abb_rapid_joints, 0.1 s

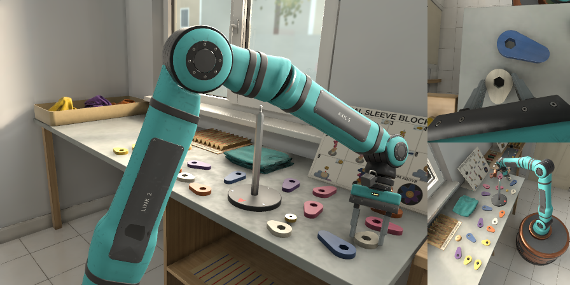R joints 26 15 103 -16 82 -36, 607 -329 18, -41 -11 -91, -27 96 1, 55. Base. Camera -186 -596 467, 66 70 -28, 73 -68 3
MoveAbsJ [25.5,15.0,103.0,-16.1,81.6,-36.0], vmax, fine, tool0;
g_MoveTo 54.8;
Set_base [0.0,0.0,0.0];

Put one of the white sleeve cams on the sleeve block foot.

MoveAbsJ [25.4,14.0,101.2,-15.3,84.9,-34.7], vmax, fine, tool0;
g_MoveTo 49.0;
Set_base [0.1,0.0,0.0];
